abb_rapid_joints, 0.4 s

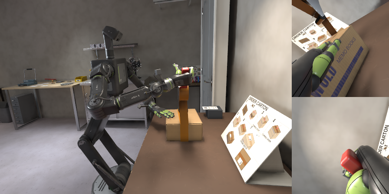R joints 24 58 -18 102 38 7 146, 572 -307 463, 38 73 56, 92 -35 -16, 60, tips 16 -36 106, 22 39 64, 7 39 64, -11 32 61, -22 28 59. L joints 32 25 -80 109 -14 -44 59, 392 -86 55, 34 -31 -89, -65 60 -46, 30, tips 56 -104 74, 27 -144 96, 4 -154 101, -18 -146 97, -40 -125 83. Torso joints 466. Base. Camera 521 -1234 528, -20 95 -23, 98 19 -7
T_ROB_R: MoveAbsJ [24.5,58.3,-18.2,102.0,38.5,7.0,145.8], vmax, fine, tool0;
T_ROB_R: g_MoveTo 60.2;
T_ROB_R: Set_thumb [15.5,-36.2,106.0];
T_ROB_R: Set_index [22.4,39.3,63.9];
T_ROB_R: Set_middle [7.3,38.8,64.2];
T_ROB_R: Set_ring [-11.4,31.7,60.5];
T_ROB_R: Set_little [-21.8,27.9,59.2];
T_ROB_L: MoveAbsJ [32.3,24.8,-80.0,108.9,-14.4,-43.8,58.8], vmax, fine, tool0;
T_ROB_L: g_MoveTo 30.0;
T_ROB_L: Set_thumb [55.9,-104.1,74.0];
T_ROB_L: Set_index [26.8,-144.1,96.2];
T_ROB_L: Set_middle [4.4,-154.0,101.4];
T_ROB_L: Set_ring [-17.6,-146.0,96.5];
T_ROB_L: Set_little [-40.3,-124.8,83.0];
Set_torso [466.1];
Set_base [0.0,0.0,0.0];

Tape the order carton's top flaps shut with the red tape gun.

T_ROB_R: MoveAbsJ [28.6,58.5,-19.7,105.5,37.5,0.4,144.0], vmax, fine, tool0;
T_ROB_R: g_MoveTo 62.8;
T_ROB_R: Set_index [24.2,41.0,57.6];
T_ROB_R: Set_middle [7.8,41.3,58.3];
T_ROB_R: Set_ring [-13.0,34.2,54.1];
T_ROB_R: Set_little [-21.0,28.4,57.3];
T_ROB_L: MoveAbsJ [34.0,24.1,-81.5,107.4,-9.5,-45.8,57.2], vmax, fine, tool0;
T_ROB_L: g_MoveTo 14.5;
T_ROB_L: Set_thumb [55.6,-103.5,74.2];
T_ROB_L: Set_index [27.9,-131.8,107.6];
T_ROB_L: Set_middle [5.3,-139.5,115.6];
T_ROB_L: Set_ring [-17.5,-143.3,98.3];
T_ROB_L: Set_little [-40.7,-124.8,83.0];
